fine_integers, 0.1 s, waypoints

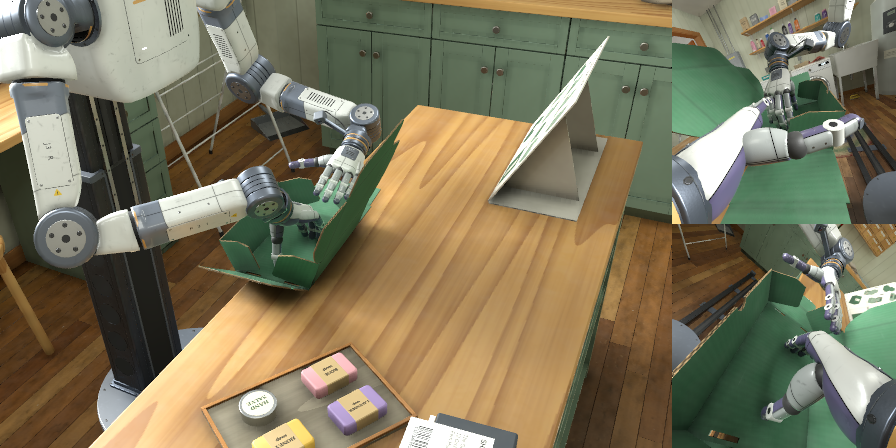R 378 -6 816, 1 2 -100, 2 100 3, 96, tips 16 -9 123, 21 106 124, 4 106 126, -12 107 121, -28 104 102. L 362 155 830, -18 -55 -82, -33 82 -47, 96, tips 111 -13 73, 27 -143 97, 4 -153 102, -18 -145 97, -33 -125 83. Base. Camera 996 -985 1624, -39 74 -55, 89 45 -3
37808,-625,81561,282,31283,392,9600,1583,-910,12286,2121,10624,12399,439,10630,12555,-1243,10679,12141,-2793,10431,10224,36205,15480,82965,3986,-27278,7839,9600,11126,-1277,7252,2669,-14343,9701,433,-15307,10186,-1759,-14471,9732,-3286,-12506,8274,0,0,0

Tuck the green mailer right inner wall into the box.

37647,-965,80879,263,31377,20,8594,1483,-754,12329,2126,10632,12433,407,9943,12647,-1237,10698,12136,-2789,10470,10170,36215,15592,82901,3994,-27235,7764,9600,11131,-1281,7238,2688,-14476,9561,435,-15293,10226,-1752,-14474,9726,-4067,-11898,8977,0,-54,-2
